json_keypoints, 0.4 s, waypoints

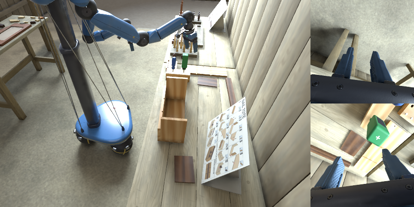R 722 -154 285, 21 -4 -98, -37 92 -12, 80. L 328 238 120, 13 1 -99, 0 100 1, 36. Base. Camera 236 -1377 993, 13 71 -69, 98 -18 -1
{"right": {"points": [696.5, -149.1, 402.4, 740.3, -200.0, 291.2, 703.5, -108.0, 279.3]}, "left": {"points": [313.1, 236.6, 238.6, 328.1, 266.5, 120.0, 328.2, 210.2, 119.2]}, "base": [0.0, 0.0, 0.000]}

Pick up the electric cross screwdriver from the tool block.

{"right": {"points": [699.8, -133.3, 390.3, 704.8, -185.5, 271.4, 718.8, -86.7, 270.5]}, "left": {"points": [313.2, 236.5, 238.6, 328.2, 266.4, 120.0, 328.3, 210.1, 119.2]}, "base": [0.3, -0.9, 0.000]}
